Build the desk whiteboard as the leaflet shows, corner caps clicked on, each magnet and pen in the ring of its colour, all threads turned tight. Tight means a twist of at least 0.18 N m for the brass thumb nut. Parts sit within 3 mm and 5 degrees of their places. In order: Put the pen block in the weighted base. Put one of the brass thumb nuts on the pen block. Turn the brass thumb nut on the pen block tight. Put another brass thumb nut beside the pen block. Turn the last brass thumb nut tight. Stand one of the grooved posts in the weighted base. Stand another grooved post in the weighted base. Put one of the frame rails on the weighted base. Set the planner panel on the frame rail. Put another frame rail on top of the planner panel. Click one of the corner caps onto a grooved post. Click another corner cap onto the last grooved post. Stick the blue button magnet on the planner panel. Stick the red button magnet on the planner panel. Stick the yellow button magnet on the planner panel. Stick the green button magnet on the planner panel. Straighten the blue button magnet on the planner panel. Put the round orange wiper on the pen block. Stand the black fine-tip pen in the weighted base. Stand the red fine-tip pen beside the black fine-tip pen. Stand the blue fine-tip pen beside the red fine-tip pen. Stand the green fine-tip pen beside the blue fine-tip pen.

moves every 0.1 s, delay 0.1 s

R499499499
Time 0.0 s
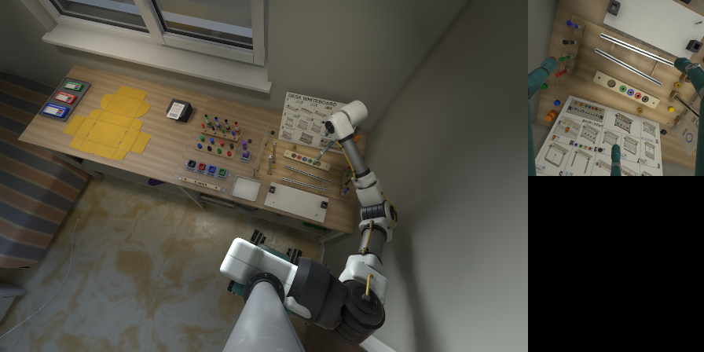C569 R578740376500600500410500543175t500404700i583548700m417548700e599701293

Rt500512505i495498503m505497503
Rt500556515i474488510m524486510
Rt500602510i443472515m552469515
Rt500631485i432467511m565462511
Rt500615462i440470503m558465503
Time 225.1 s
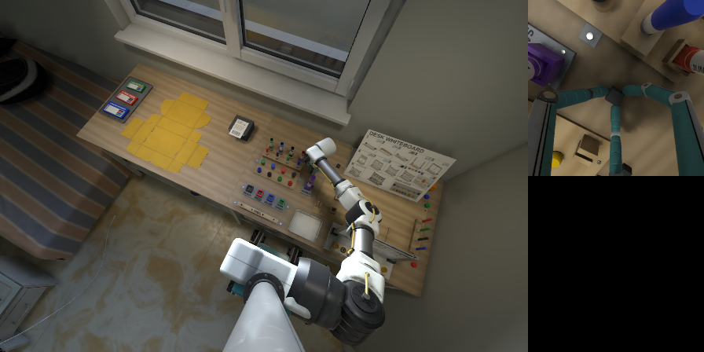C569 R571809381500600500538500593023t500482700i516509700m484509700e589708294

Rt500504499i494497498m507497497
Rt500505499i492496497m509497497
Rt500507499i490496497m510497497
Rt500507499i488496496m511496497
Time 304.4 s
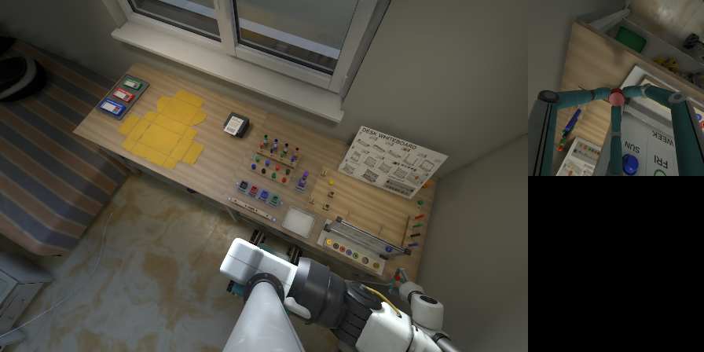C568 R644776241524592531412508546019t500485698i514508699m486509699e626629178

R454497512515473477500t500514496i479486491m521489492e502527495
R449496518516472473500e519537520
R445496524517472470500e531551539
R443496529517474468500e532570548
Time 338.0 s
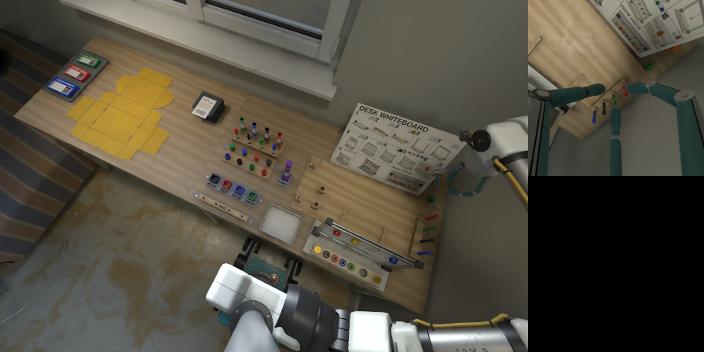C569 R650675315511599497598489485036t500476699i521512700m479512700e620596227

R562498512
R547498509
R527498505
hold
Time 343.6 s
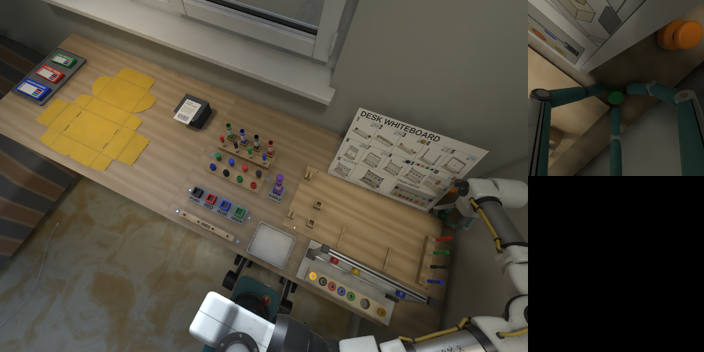C569 R676726298512599498597488479036t500476699i521512700m479512700e622620225

hold
Rt500502500i497498500m503499500
Rt500504500i495497500m505498500
Rm505498500
Rt500504501i495497500m505497500
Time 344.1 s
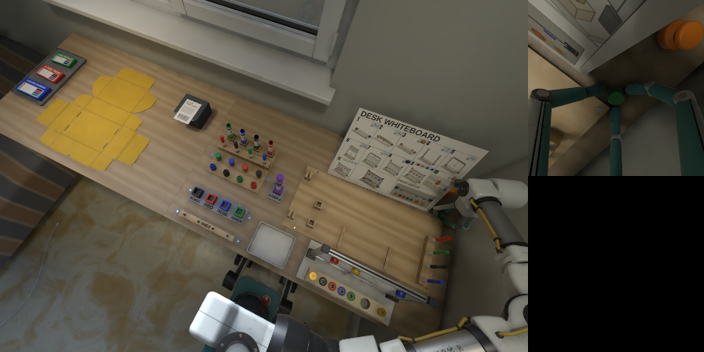C569 R676726298512599498597488479031t500477699i518511700m481511700e622620225

Rt500504501i495497500m505497500
Rt500504500i495497500m505497500
Rt500502499i498499499m502499499
Rt500507497i491494496m509495496
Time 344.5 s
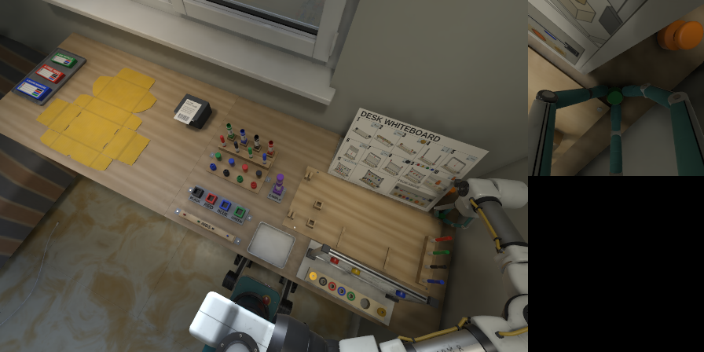C569 R676726299512599498597488479022t500481700i514508700m486508700e622620225

Rt500514496i483490493m517490493
Rt500517495i478487491m521487491
R499497499i479488491
R499489499t500516495
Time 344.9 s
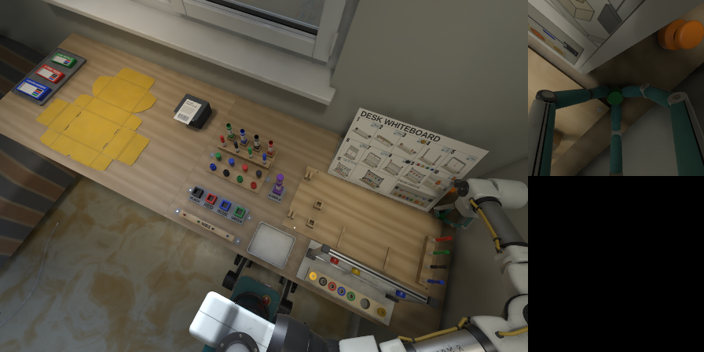C569 R676726298512599498597488479019t500483699i513508699m487508699e622620225

R498479499
R494467499m521488491
R488458497
R479448494
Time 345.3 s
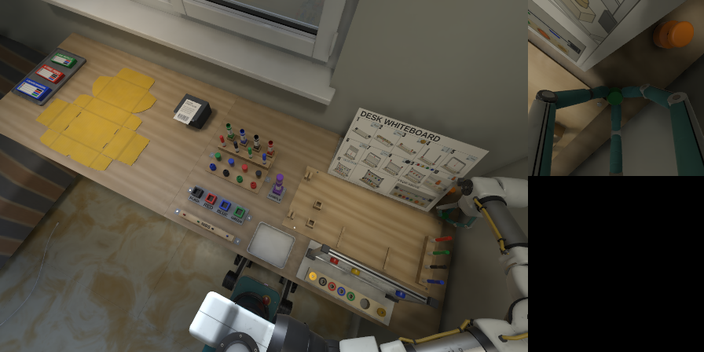C569 R675720298512599498597488479019t500483699i513508699m487508699e621616222

R471440491
R465434490
R463435489
R466444491
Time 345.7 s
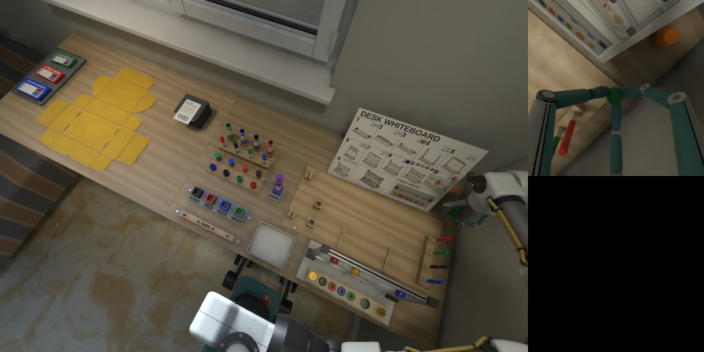C569 R668703296513599499597487479019t500483699i513508699m487508699e620608215

R472456492
R482473495
R490487497
hold
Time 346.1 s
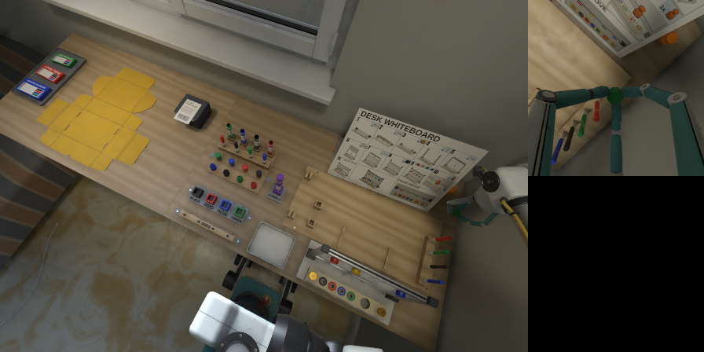C569 R658687294513599498597487479019t500483699i513508699m487508699e617600209

hold
hold
hold
R499495499e500499504
R498489499e499493503
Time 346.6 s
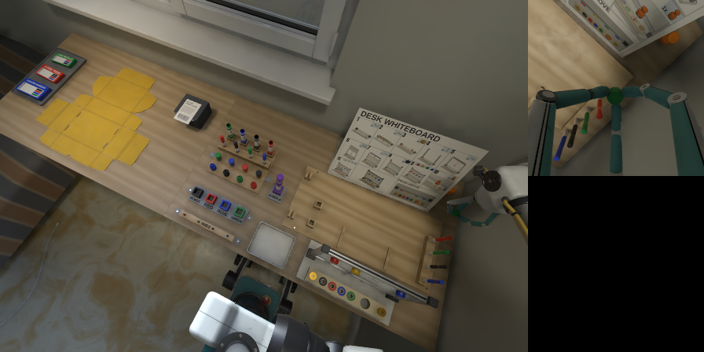C569 R657686293512599498597488479019t500483699i513508699m487508699e617600208

R498482499e497486503
R498476499e495480504
R498472499501500499500e493476505
R498469499e492474504
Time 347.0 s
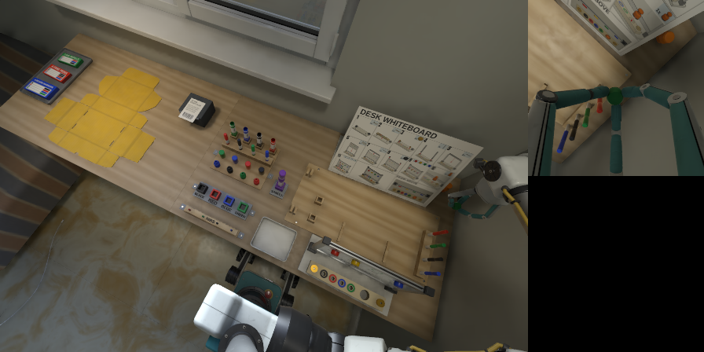C569 R661686300512599498597488479019t500483699i513508699m487508699e619602216

R498467499e493475504
R498468499e494476505
R499471499e495478506
R499475500e496479506
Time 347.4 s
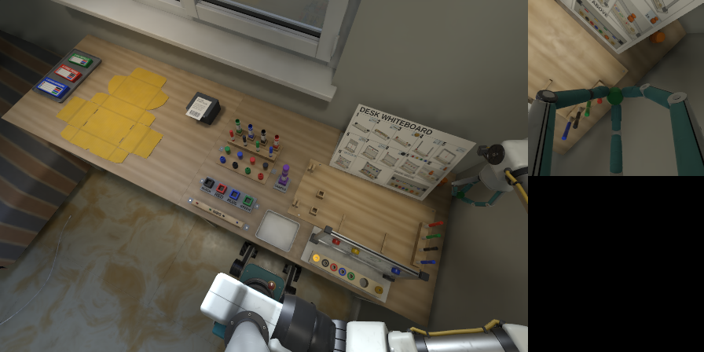C569 R665685309513599499597487479019t500483699i513508699m487508699e620601225

R498475500e496479506
R498475500e496479505
R498475499e496480505
R499476499e497481505
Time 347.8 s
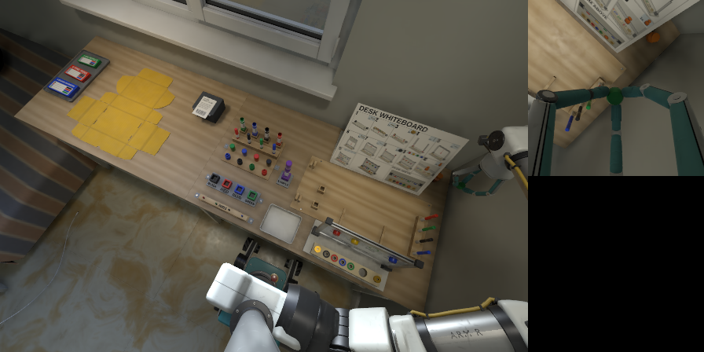C569 R669685318513599499597487479019t500483699i513508699m487508699e622601234

R499476500e497481505
R499475500e498481505
R498474500e497480505
R498476499e498481505
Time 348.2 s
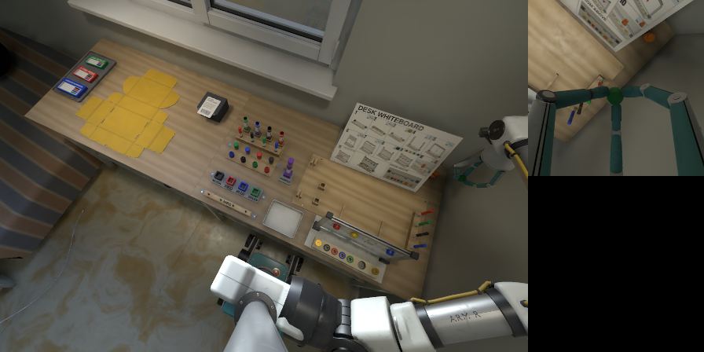C569 R672686325513599499597487479019t500483699i513508699m487508699e624601243

R498477499500500500500t500515495i480487491m520487491e498482505
R498478499e499483505
R498477500e499483505
R499475500e499482505
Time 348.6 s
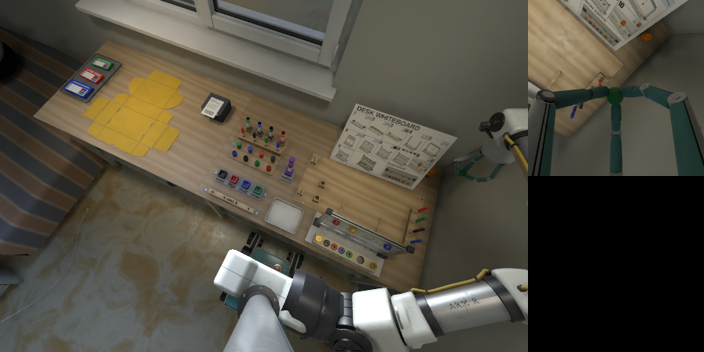C569 R674686329513599499597487479019t500482699i513508699m487508699e625602247

R498475500e499482505
R499476500500500500500e499482505
R498477499e500482505
R499477499e500482505
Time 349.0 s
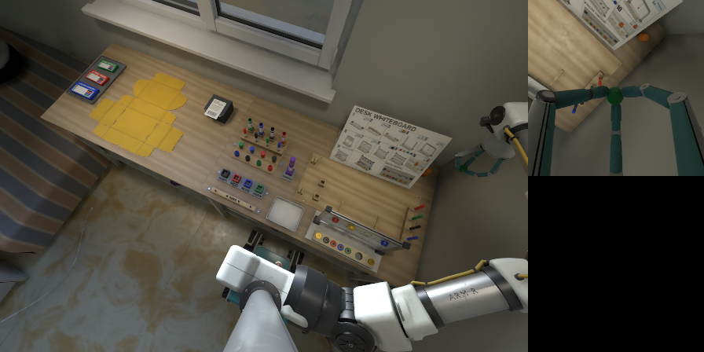C569 R676686334512599499597488479019t500482699i513508699m487508699e626603252

R498477499e500482504
R498477499e500483504
R498479500e501484504
R499481500e501484504
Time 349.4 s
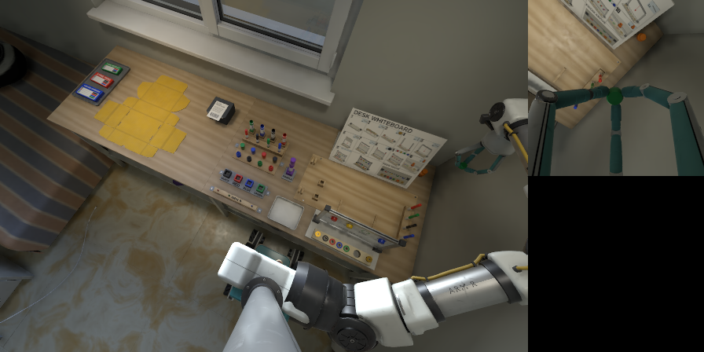C569 R677687337512599498597488479019t500482699i513508699m487508699e627603255

R499485500e502486504
R498490499e503492504
hold
hold
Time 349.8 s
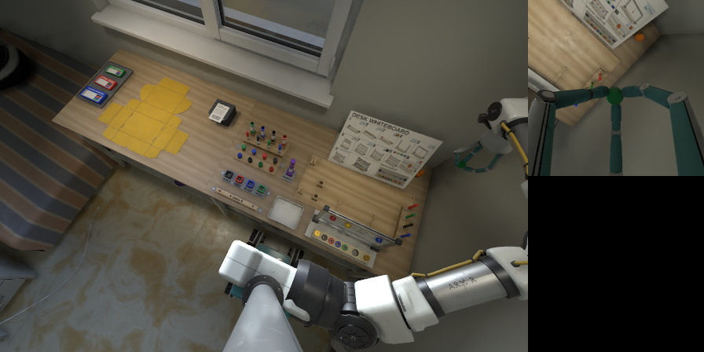C569 R678689338512599498597488479019t500482699i513508699m487508699e627604257

R498498499500500500500
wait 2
B500502500
B501512500
B502528500
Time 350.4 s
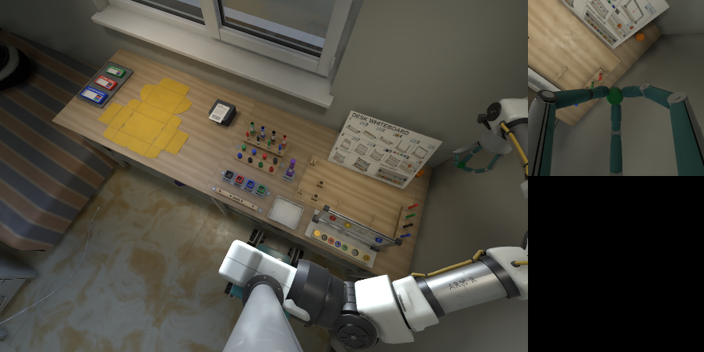C569 R678689338512599498597488479019t500482699i513508699m487508699e627604257

B502544500
B503553500
B503554500
B503547499
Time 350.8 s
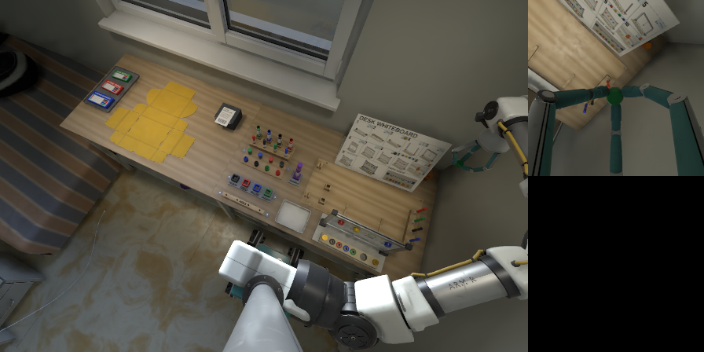C568 R674689340512599498597488479019t500482699i513508699m487508699e621603260

B502532499
B501513500
hold
hold
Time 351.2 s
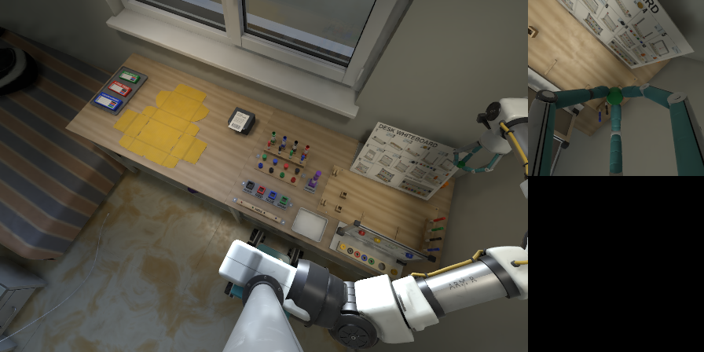C569 R682687336513599498597486479019t500482699i513508699m487508699e635604253

hold
hold
hold
hold
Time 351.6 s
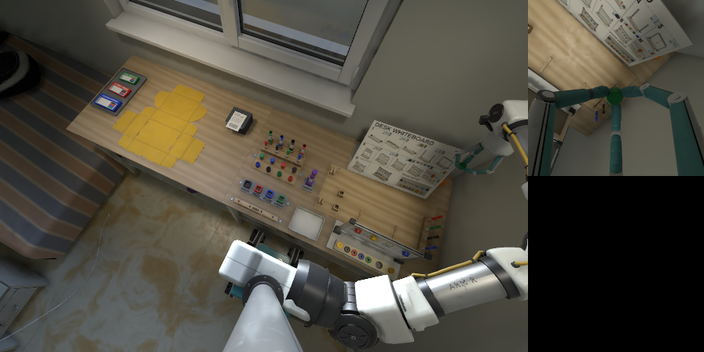C568 R679690337511599499597488479019t500482699i513508699m487508699e627604257

hold
hold
hold
hold
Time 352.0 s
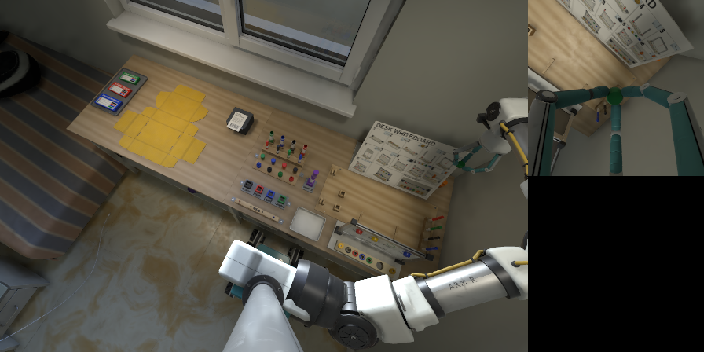C569 R678689338512599498597487479019t500482699i513508699m487508699e628603257

hold
hold
hold
R497498496500499500500
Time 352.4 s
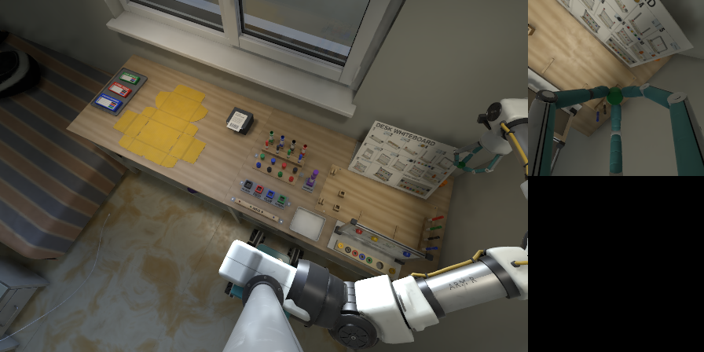C569 R678689338512599498597488479019t500482699i513508699m487508699e627604257

R496499490500498499500e501497492
R494501481500496499500e500491483
R491504471500495499500e500486475
R487507464500494499500e499484467
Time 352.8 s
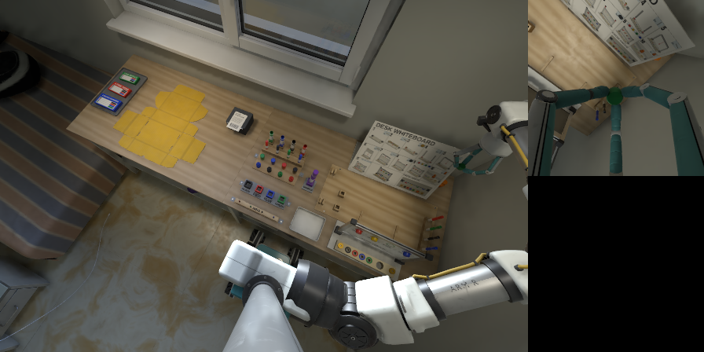C569 R678689335513599498597487481019t500482699i513508699m487508699e627602254

R483512458500494499500e499484462
R479517454500494499500e497484460
R474520452500495499500e496485459
R471522453500495499500e494486462
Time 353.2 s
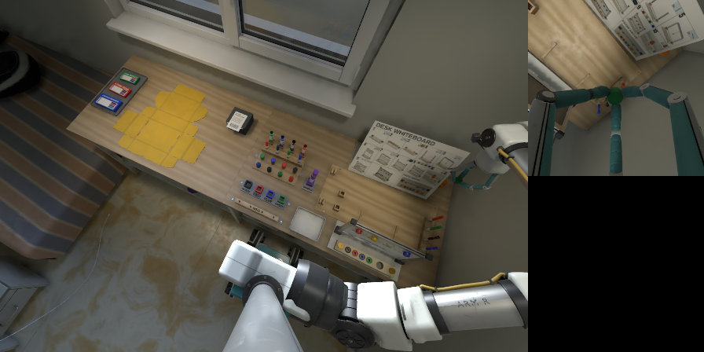C569 R673693322514599500598486488019t500482699i513508699m487508699e626595241

R469522457500496500500e494488467
R470520463499496500500e493490473
R474516470e494492480
R479512478499498500500e496495486
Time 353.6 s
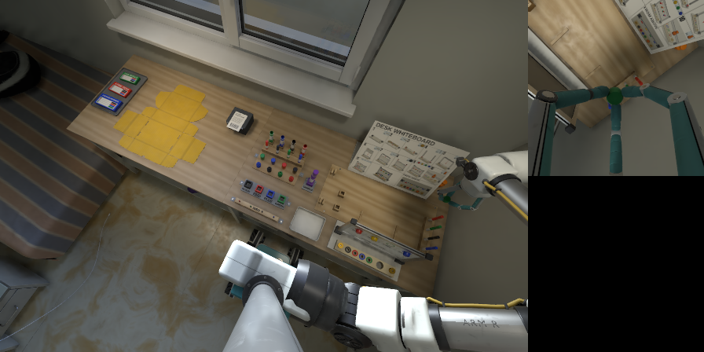C568 R664701308515599501599485493019t500482699i513508699m487508699e623590229

R487506487
hold
R497500498
hold
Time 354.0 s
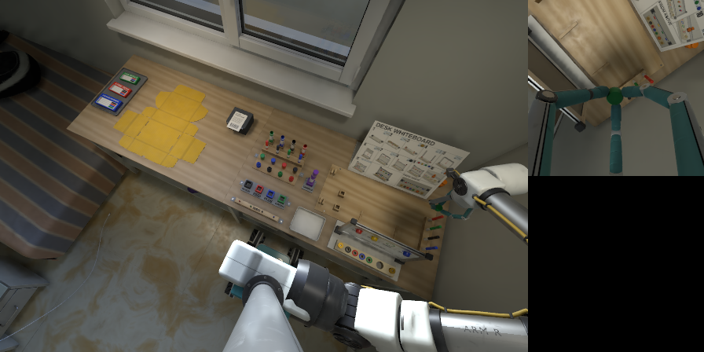C568 R659705302515599500599485495019t500482699i513508699m487508699e622588225

hold
hold
R498500500503496498500e507510487
R497503501506491497500e512518473
R495507502511482493500
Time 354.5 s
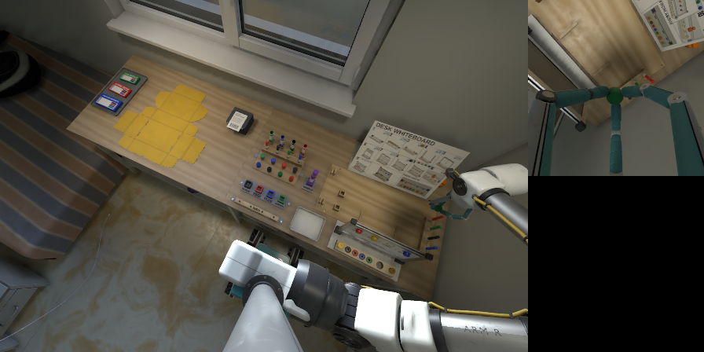C568 R659705302515599501599485496019t500482699i513508699m487508699e622588224

R494510503515474489500i479486490
R492514505518469485500
R490516507518468483500e510533448
R488517507517469483500
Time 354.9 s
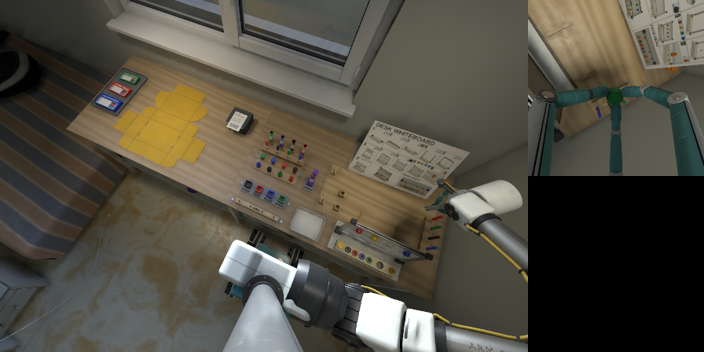C568 R658708305524595520595473518019t500482699i513507699m487508699e625594211

R487517508515472482500e513547456
R487518507513474481500e512551460
R485518506512475479500e511556463
R483517503511477478500e508554465
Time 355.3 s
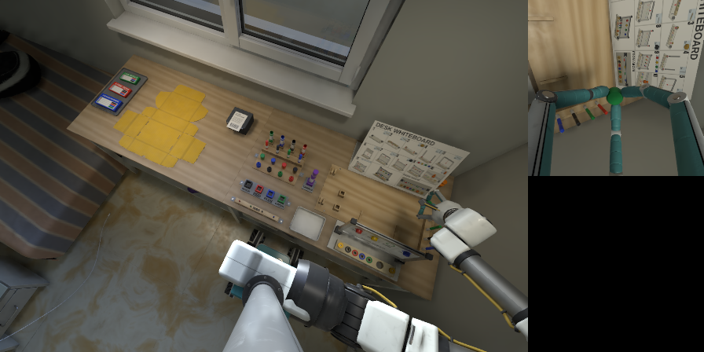C568 R655714309531583546576450540019t500482699i512507699m487507699e629608196

R481515500511478478500
R478513493509481479500
R476511487508483480500
R472507478507484480500
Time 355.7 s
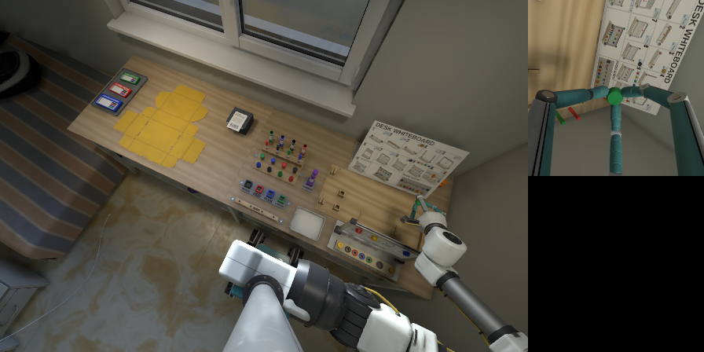C568 R649719310536566566546426550019t500482699i513507699m487507699e630627184

R470504470507485480500
R467501461507486479500
R465500454508487479500
R461500445508487477500
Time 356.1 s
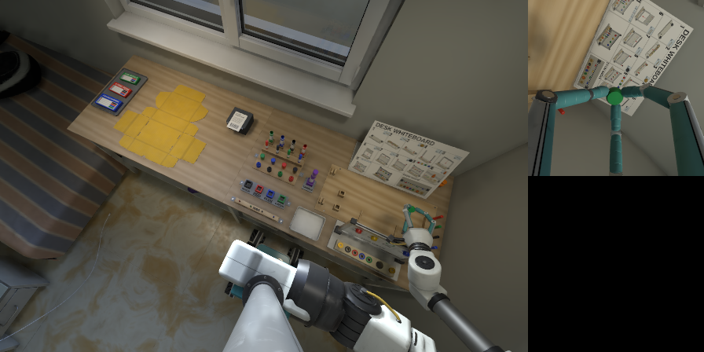C568 R641720302538553576521415549019t500482699i513507699m487507699e626627177

R459502438508487475500
R460508434509487472500
R463517434509487470500
R471531439509489469500
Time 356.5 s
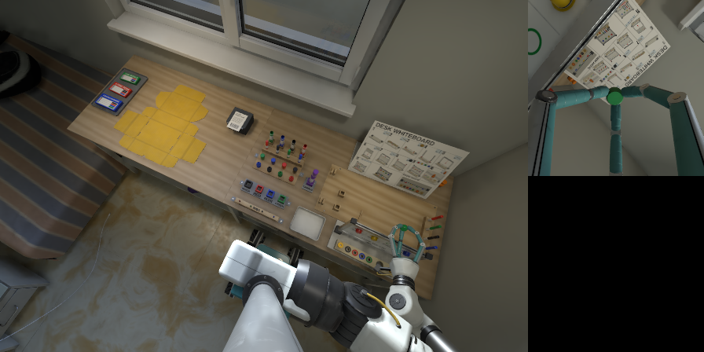C568 R628720281540531586484410540019t500482699i513507699m487507699e622626171

R480544446507490468500
R491559457506492466500
R499568469504494463500
R505563484501496463500e520592549
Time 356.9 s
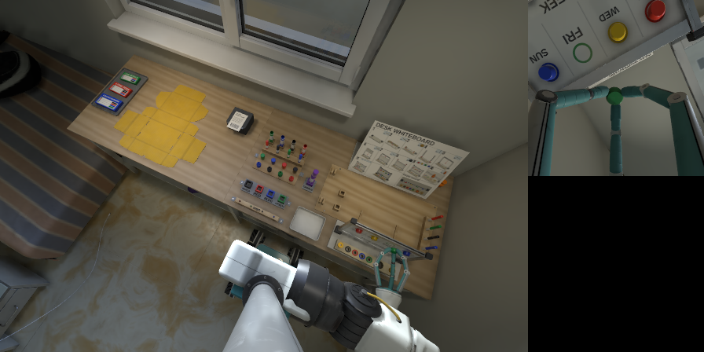C568 R622731264537512592452417530019t500482699i513507699m487507699e630643179

R509550497497499465500e507568533
R510530508496501474500
R509514514497501485500
R507503515
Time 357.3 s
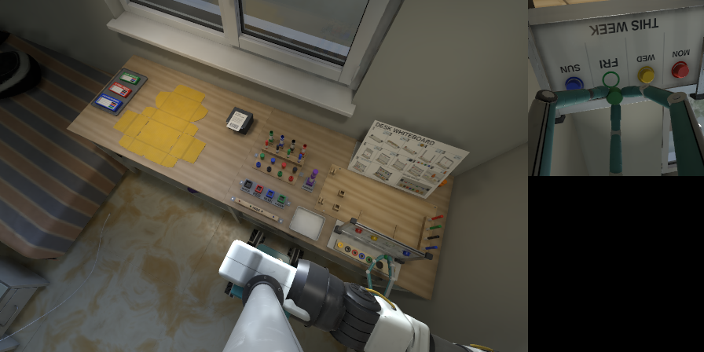C568 R623749261535498594423443527019t500482699i513507699m487507699e635669192

R505500511
R502499506
R501499504
hold
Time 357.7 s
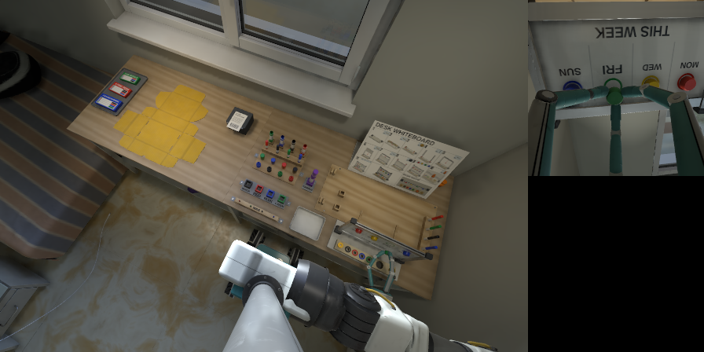C568 R626750265535497594420447528019t500482699i513507699m487507699e635670193

hold
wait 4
R499499501
hold
hold
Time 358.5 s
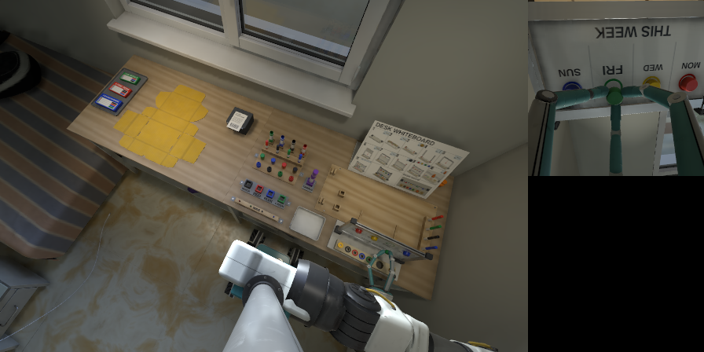C568 R626750266535497594420447528019t500482699i513507699m487507699e635670193

R497499500500502500500
R496499499500504500500
hold
R499499502
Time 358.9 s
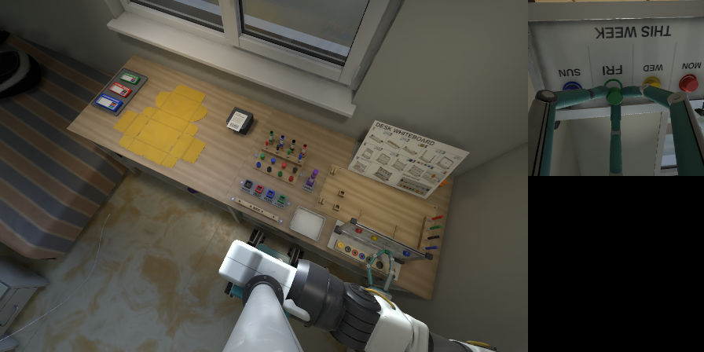C568 R626750266537497593421447530019t500482699i513507699m487507699e635670193

R506499516
R512499528
R511498525
R505498512
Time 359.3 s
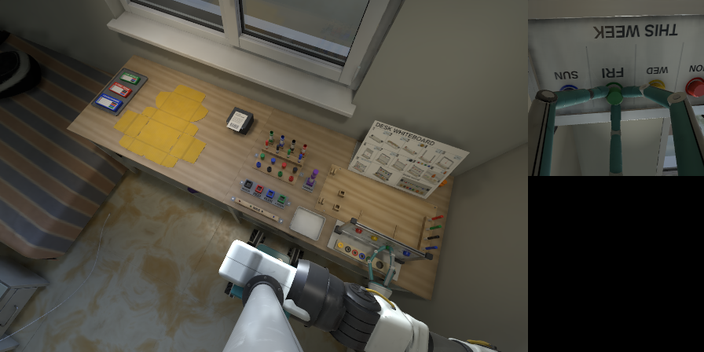C568 R628750271538497592421447531019t500482699i513507699m487507699e635671194

R499499500
R498499497
R497499496i481487491m521488491
R497499495
